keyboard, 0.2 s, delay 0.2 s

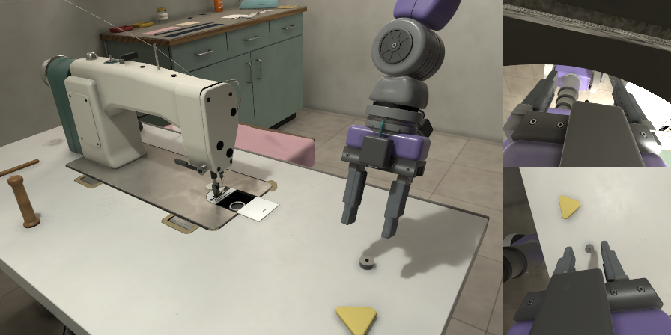R 138 323 443, -23 93 -30, -79 0 61, 45. L 171 148 -61, 0 100 0, -79 0 61, 94. Camera 403, -3 46 89, 100 6 0

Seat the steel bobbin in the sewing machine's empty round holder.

R> f23 k5 j4 x11
